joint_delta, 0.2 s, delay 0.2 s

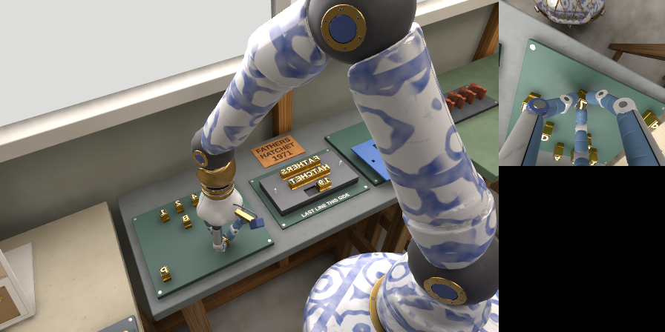R joints -5 24 3 122 3 32 -57, 444 61 27, 3 5 -100, 47 88 5, 15, tips 0 -14 146, 14 7 147, -15 8 147. Torso joints 528. Base. Camera 89 346 665, 49 -53 -69, -78 -63 -6

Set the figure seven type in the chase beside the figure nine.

R501474501495499530502485t500507497i487494493m512494493 B500500500
